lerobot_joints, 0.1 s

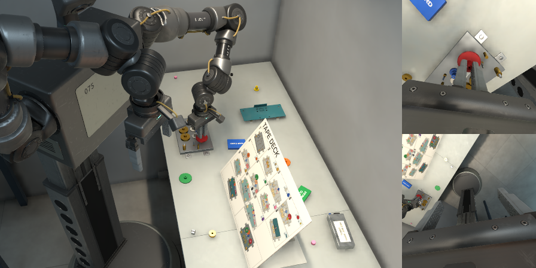R joints 160 16 -126 125 -40 49 -161, 364 -130 554, 0 0 -100, 0 -100 0, 110. L joints 59 67 -117 130 -48 -42 -61, 220 382 64, -1 0 -100, -35 -94 0, 11. Torso joints 930. Base. Camera 746 -619 1231, -33 61 -72, 88 48 1
{"right_j1.pos": 160.4, "right_j2.pos": 15.9, "right_j3.pos": -126.5, "right_j4.pos": 124.8, "right_j5.pos": -39.7, "right_j6.pos": 48.5, "right_j7.pos": -160.9, "right_grip.pos": 100, "left_j1.pos": 59.2, "left_j2.pos": 67.3, "left_j3.pos": -117.5, "left_j4.pos": 130.1, "left_j5.pos": -48.2, "left_j6.pos": -42.4, "left_j7.pos": -61.0, "left_grip.pos": 10, "t1.pos": 930.3, "forward.pos": 0.0, "left.pos": 0.0, "turn_left.pos": 0.0}

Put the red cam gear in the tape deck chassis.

{"right_j1.pos": 160.4, "right_j2.pos": 15.9, "right_j3.pos": -126.5, "right_j4.pos": 124.8, "right_j5.pos": -39.7, "right_j6.pos": 48.5, "right_j7.pos": -160.9, "right_grip.pos": 100, "left_j1.pos": 57.1, "left_j2.pos": 66.6, "left_j3.pos": -117.2, "left_j4.pos": 127.7, "left_j5.pos": -45.3, "left_j6.pos": -42.5, "left_j7.pos": -63.7, "left_grip.pos": 0, "t1.pos": 930.2, "forward.pos": 0.1, "left.pos": 0.0, "turn_left.pos": 0.0}
